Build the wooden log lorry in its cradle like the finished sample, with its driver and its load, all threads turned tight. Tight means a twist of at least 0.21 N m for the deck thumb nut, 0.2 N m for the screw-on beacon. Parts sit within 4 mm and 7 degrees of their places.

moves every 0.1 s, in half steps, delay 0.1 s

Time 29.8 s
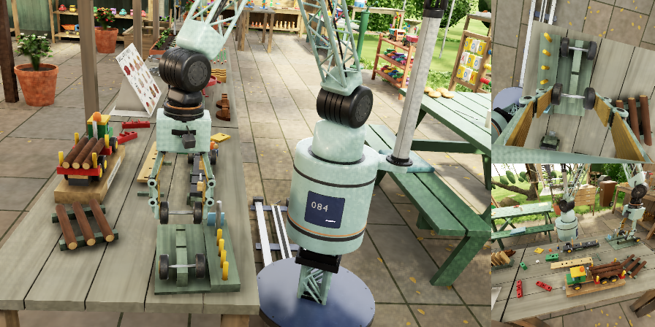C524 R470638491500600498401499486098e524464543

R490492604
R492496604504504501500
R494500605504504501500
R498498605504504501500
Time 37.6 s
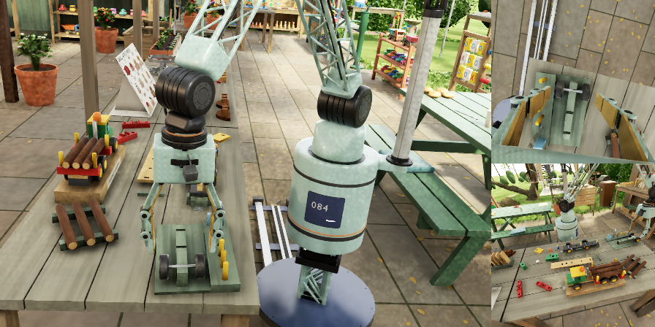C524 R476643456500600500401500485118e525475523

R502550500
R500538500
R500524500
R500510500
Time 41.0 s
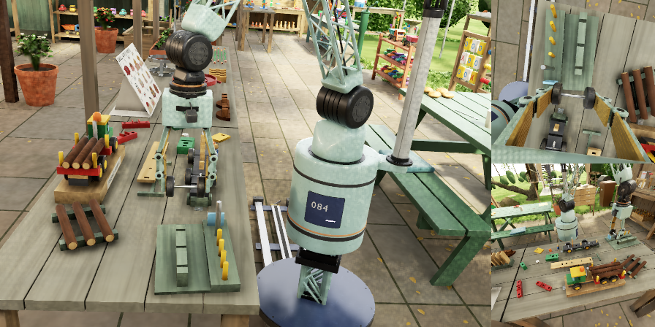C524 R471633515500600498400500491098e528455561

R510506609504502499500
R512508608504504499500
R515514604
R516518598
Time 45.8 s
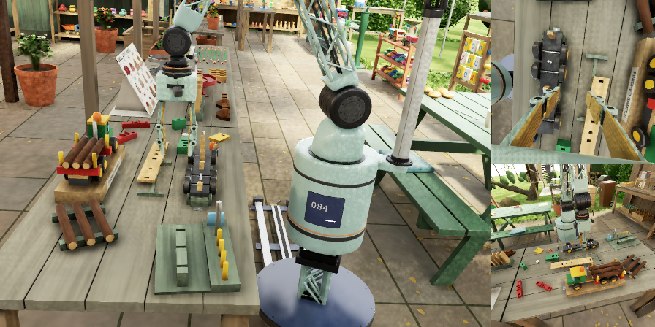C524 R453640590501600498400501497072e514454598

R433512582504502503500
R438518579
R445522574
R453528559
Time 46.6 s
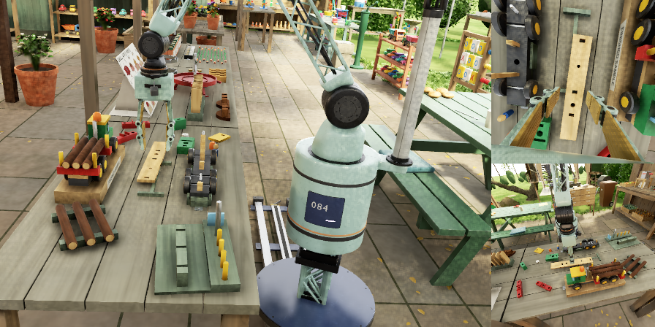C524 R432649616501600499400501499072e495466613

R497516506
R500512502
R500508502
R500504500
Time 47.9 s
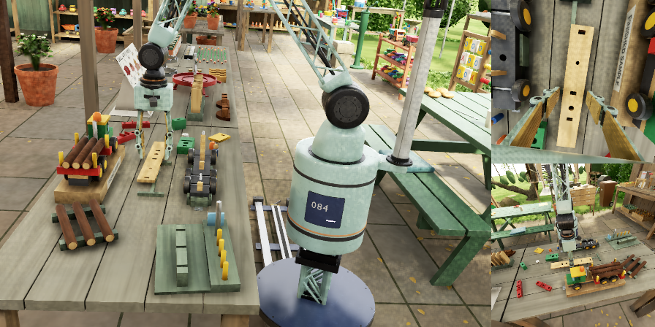C524 R431657617500600500400500499072e489470613

R500506500
hold
hold
R500500500500500500460
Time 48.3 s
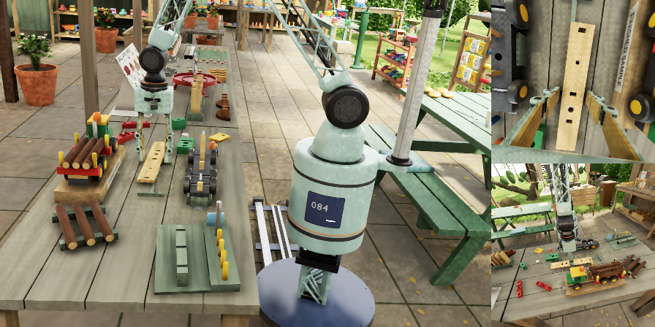C524 R431659617499600500400499499072e488471613

R500502500500500500460
R500500500500500500460
R500500500500500500460
R500500500502500500460
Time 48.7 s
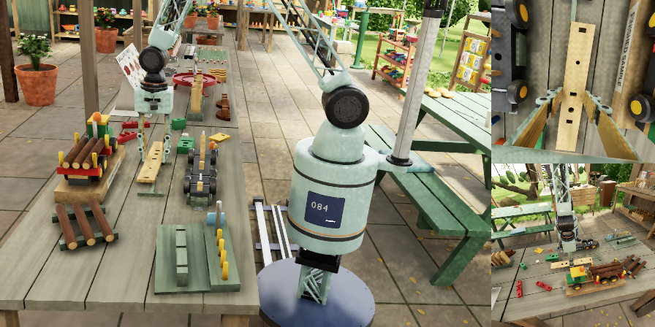C524 R431659617499600500400499499055e488471613

R500500500500500500490
R500500500500500500490
R500500500500500500490
hold
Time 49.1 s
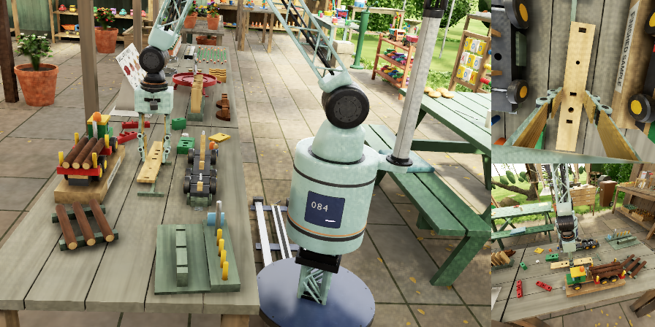C524 R431659617499600500400499499055e488471613

hold
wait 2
R502482500
R504460499
R516434491500498500500
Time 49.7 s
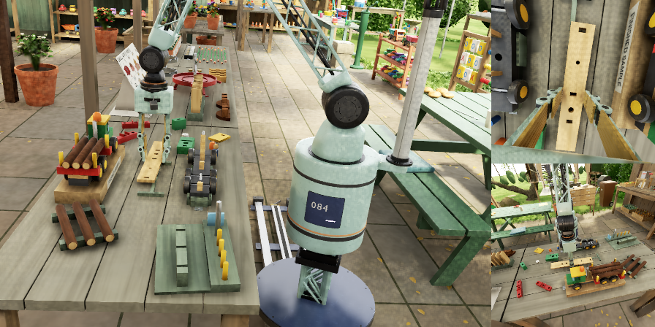C524 R431658617499600500400499499055e489470613

R530422481
R548416470
R559420463
R570428457499498496500
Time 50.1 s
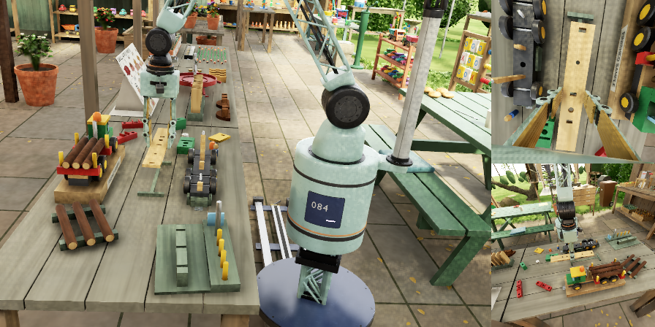C524 R437642613498600501400498498055e505459610

R575436454
R577442452499498496500
R577446450
R575452452497498495500
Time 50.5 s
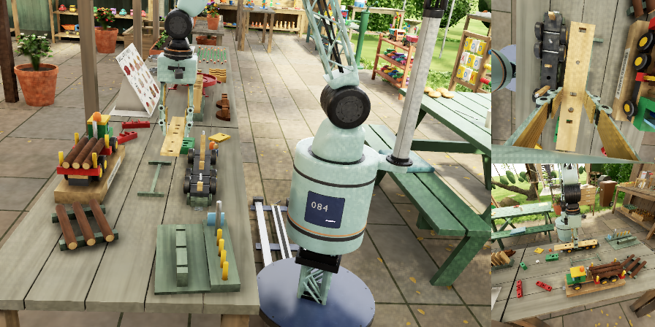C524 R453628603498600501400498496055e526448605

R570462457
R561476464
R550488468
R535502475
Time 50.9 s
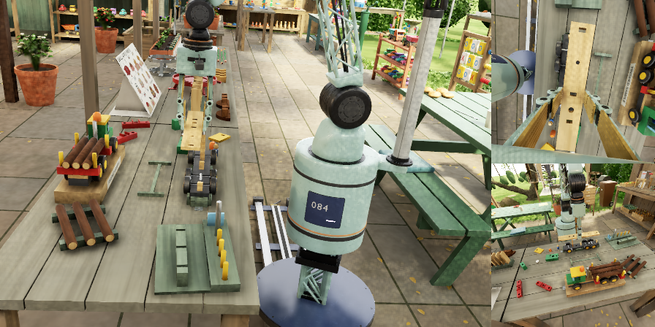C524 R469619594498600501400498496055e543442602

R525512484
R514518490
R507516495
R502512498
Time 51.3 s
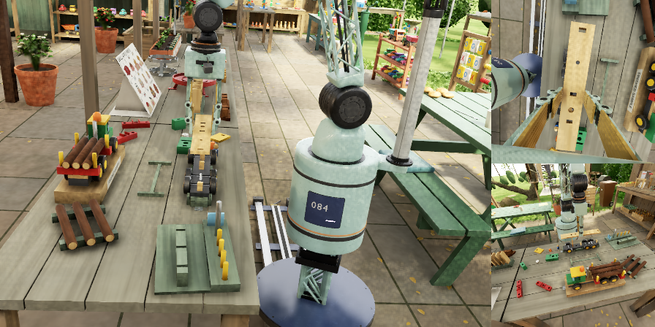C524 R475621590500600500400500496055e545442601

R502508500
hold
R500500500
hold
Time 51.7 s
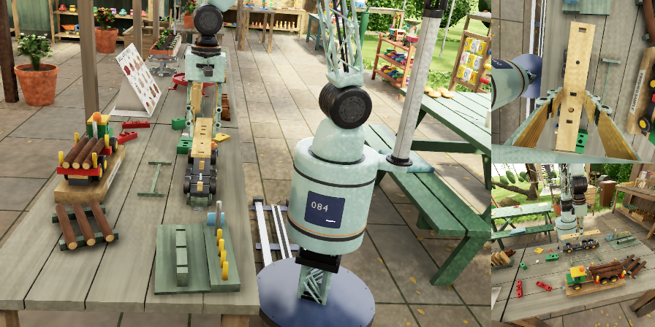C524 R475623590500600500400500496055e543442600

hold
R500508500
R500518500
R500524502
R500524502
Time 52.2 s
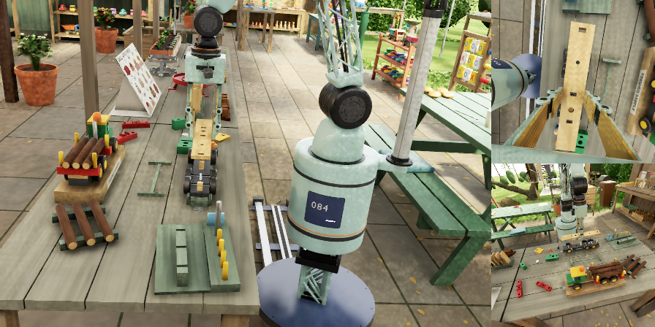C524 R475625590500600500400500496055e541443600

R500530500
R498536498
R500550500
R500556500
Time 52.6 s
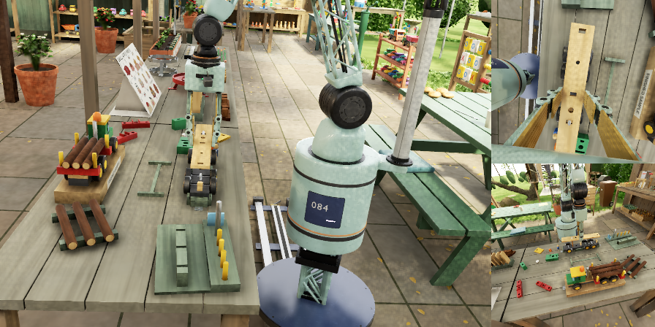C524 R475632590500600500400500496055e534445599

R500550500
R500540500500498502500
R500530500
R500524500
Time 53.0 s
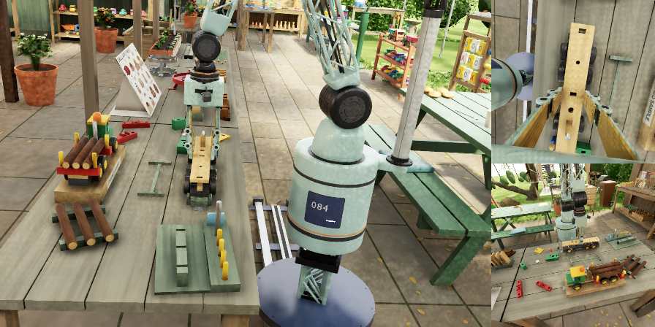C524 R475643590500600500400500495055e522450597

R500524500
R500528500
R500526500
R500518500
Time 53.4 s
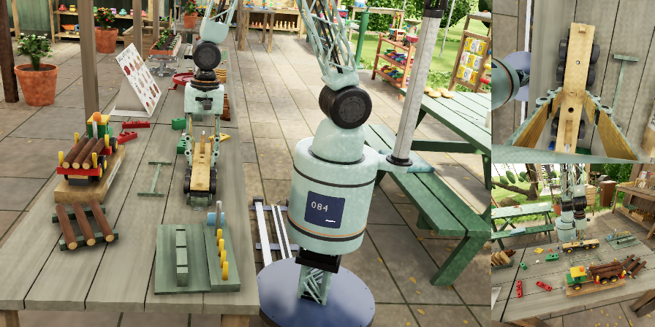C524 R475649590500600500400500495055e515454596

hold
hold
hold
R500502500502500500513
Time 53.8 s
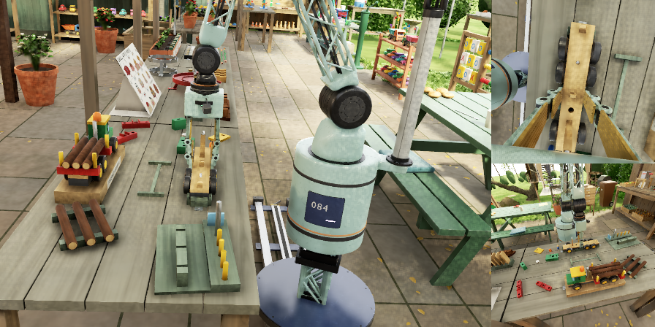C524 R475651590500600499400499495055e513455596

hold
hold
hold
R500498500
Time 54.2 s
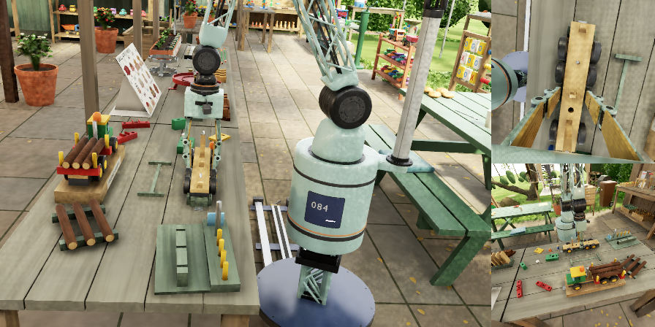C524 R475651590499600499400499495068e513455596

R500484500
R500464500
R502436500
R500416502
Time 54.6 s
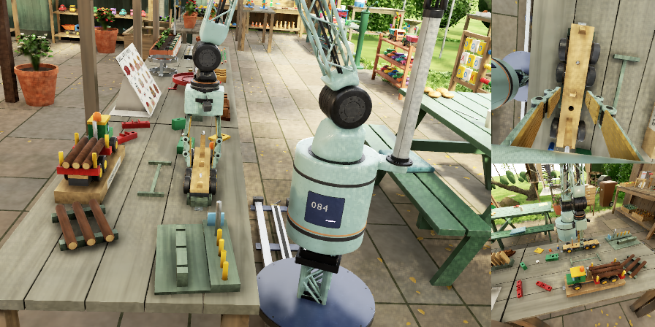C524 R475648590499600500400499495068e517453596

R499410506
R496416513500500498472
R490430533
R487446555
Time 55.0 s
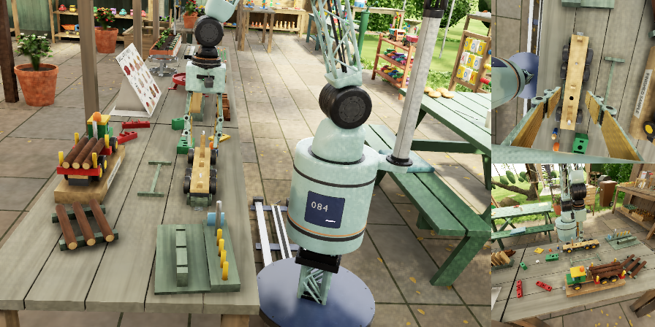C524 R475629591499600499400499495068e537444600

R478468580
R476486595
R472502603
R472512603
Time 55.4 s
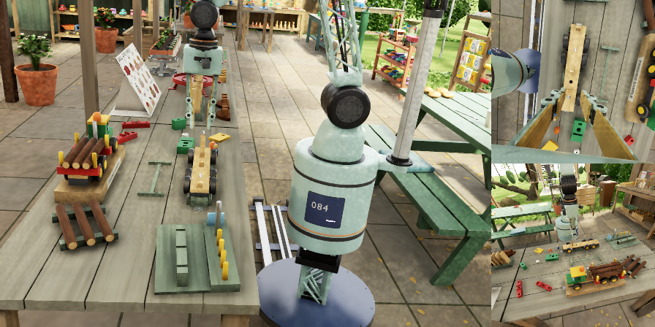C524 R471621607500600498400499495040e543442608

R474522603
R474528603
R474530603506498501500
R475532601
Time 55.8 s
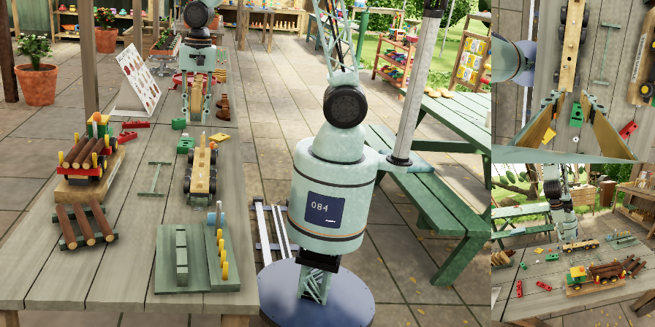C524 R465625629500600497400500495040e534445618

R475534601
R475536601
R475536599
R475536599506498501500
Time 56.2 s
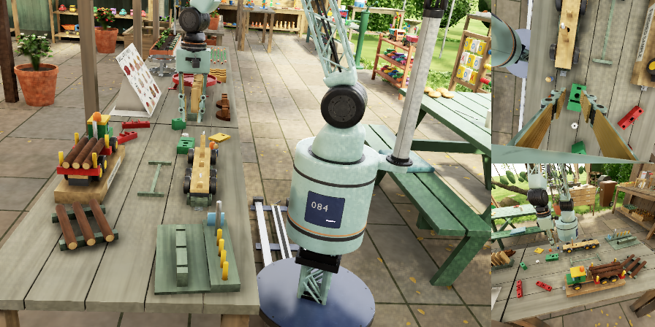C524 R459631650500600497400500494040e524451630

R475536599
R475538599
R478542594
R480546584
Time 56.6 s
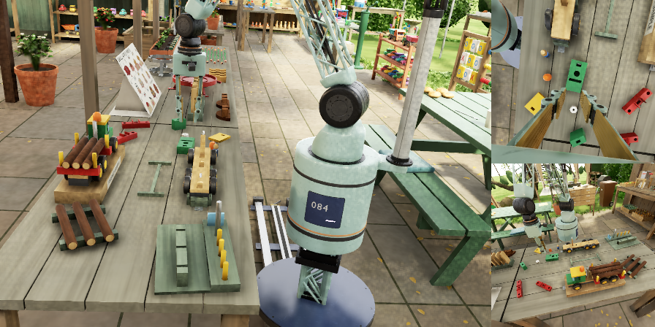C524 R454639672500600498400500493040e515458644

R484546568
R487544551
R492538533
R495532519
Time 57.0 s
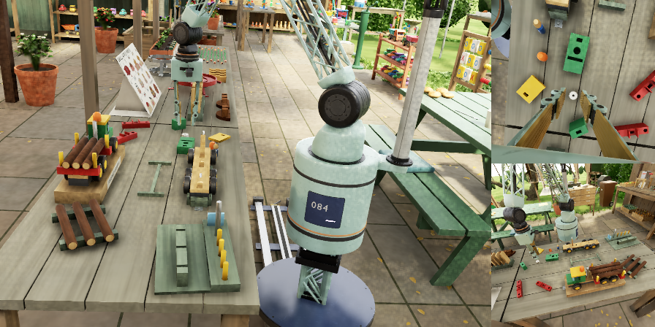C524 R450648686500600498400500493040e507466655

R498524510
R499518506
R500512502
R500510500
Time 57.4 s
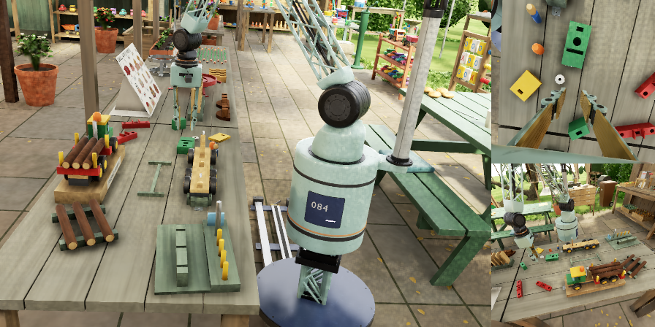C524 R450654689500600499400500493040e504469658

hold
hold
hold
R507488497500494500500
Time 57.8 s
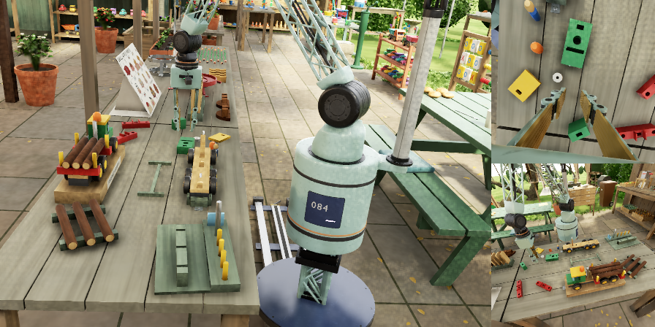C524 R450655689500600500400500493040e503470658

R516478491500488500500
R530476481500482500500
R539486474500478500500
R539494474500478500500
